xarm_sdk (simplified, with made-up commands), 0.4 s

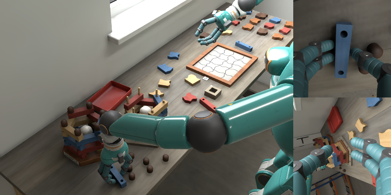R 488 -165 197, 56 66 -51, -33 -39 -86, 28, tips 0 -23 146, 12 22 147, -12 22 147. L 498 485 17, 0 1 -100, -43 -90 -1, 25, tips 0 22 145, 12 -20 147, -12 -20 146. Base. Camera 81 1032 924, 37 -67 -65, -88 -48 0
right.set_servo_cartesian([488.5, -165.4, 197.2, -120.8, 0.0, -40.3])
right.set_gripper_position(187)
right.move_thumb(0.0, -23.2, 145.5)
right.move_index(11.5, 21.7, 146.9)
right.move_middle(-11.5, 21.7, 146.9)
left.set_servo_cartesian([497.6, 485.1, 16.7, -179.6, 0.4, -25.7])
left.set_gripper_position(168)
left.move_thumb(0.0, 21.7, 145.1)
left.move_index(11.5, -20.2, 146.5)
left.move_middle(-11.5, -20.3, 146.3)
base.move(0.0, 0.0, 0.0)

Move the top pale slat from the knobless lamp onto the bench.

right.set_servo_cartesian([488.7, -165.7, 197.2, -120.8, 0.0, -40.3])
right.move_thumb(0.0, -23.3, 145.5)
right.move_index(11.5, 21.7, 147.0)
right.move_middle(-11.5, 21.7, 147.1)
left.set_servo_cartesian([497.7, 485.0, 25.7, -179.6, 0.4, -25.7])
left.set_gripper_position(196)
left.move_thumb(0.0, 23.9, 145.1)
left.move_index(11.5, -22.5, 146.5)
left.move_middle(-11.5, -22.3, 146.3)
base.move(0.0, 0.1, 0.0)
